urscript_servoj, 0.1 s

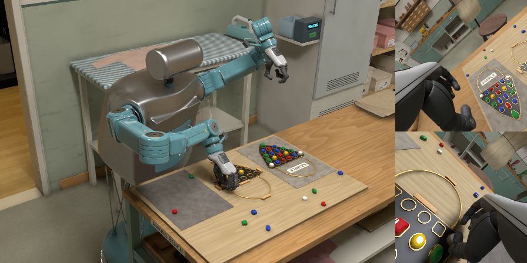R joints 118 29 -101 126 61 -95 115, 502 -100 842, 0 0 -100, 96 -29 0, 9, tips 17 30 106, 17 64 108, 7 44 68. L joints 134 65 -61 114 99 -105 41, 451 291 1116, 0 0 -100, -98 19 -1, 21, tips 16 -22 107, 17 -72 108, 6 -44 74. Torso joints 141. Base. Camera 1322 -1333 1842, -54 70 -46, 79 62 1
servoj([2.0634, 0.4994, -1.7659, 2.2045, 1.0572, -1.6569, 2.0027]) # right
rq_move(230) # right
set_thumb([0.017, 0.030, 0.106]) # right
set_index([0.017, 0.064, 0.108]) # right
set_middle([0.007, 0.044, 0.068]) # right
servoj([2.3335, 1.1382, -1.0623, 1.9888, 1.7286, -1.8263, 0.7156]) # left
rq_move(199) # left
set_thumb([0.016, -0.022, 0.107]) # left
set_index([0.017, -0.072, 0.108]) # left
set_middle([0.006, -0.044, 0.074]) # left
set_torso([0.141])
set_base([0.000, 0.000, 0.0000])

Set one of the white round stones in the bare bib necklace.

servoj([2.0188, 0.4844, -1.8000, 2.1993, 1.0033, -1.6461, 2.0288]) # right
rq_move(228) # right
set_thumb([0.018, 0.028, 0.107]) # right
set_index([0.018, 0.064, 0.107]) # right
set_middle([0.007, 0.044, 0.073]) # right
servoj([2.3293, 1.1327, -1.0665, 1.9809, 1.7224, -1.8234, 0.7114]) # left
rq_move(198) # left
set_index([0.016, -0.072, 0.108]) # left
set_middle([0.006, -0.044, 0.073]) # left
set_base([0.000, 0.000, 0.0002])
